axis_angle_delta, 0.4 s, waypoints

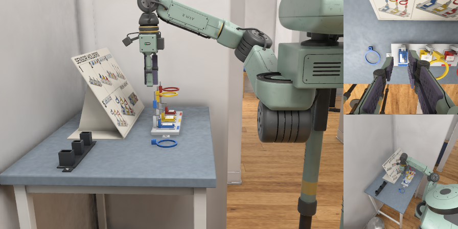R 587 -303 181, 1 -1 -100, 1 -100 1, 27. Base. Camera 420 823 369, 8 -96 -26, -100 -8 -2

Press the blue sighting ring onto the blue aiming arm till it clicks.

position: -1.9 11.4 -11.5; rotation: 0.48 0.71 -0.51 0.8
